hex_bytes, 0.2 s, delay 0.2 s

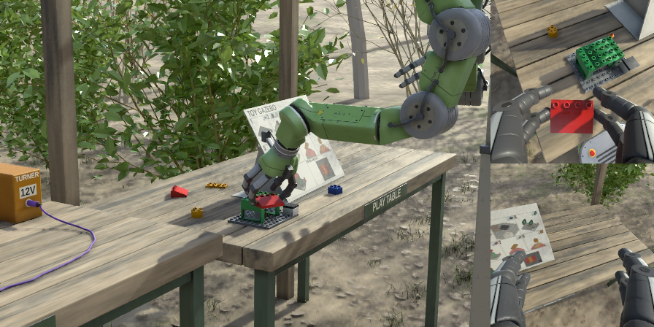R 537 246 2427, -51 58 63, 77 -1 64, 126, tips 18 -74 147, 18 74 147, -18 74 147, -18 -74 147. L 49 475 1855, -29 82 49, 86 1 51, 56, tips 18 36 147, 18 -36 147, -18 -38 147, -18 38 147. Base. Camera 585, 0 21 98, 100 0 0

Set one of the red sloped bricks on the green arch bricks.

8008008008008008000008008008008008008008008008008008008008EE83F8186E97FA9738CC800800800800800800800800800800800800800800800
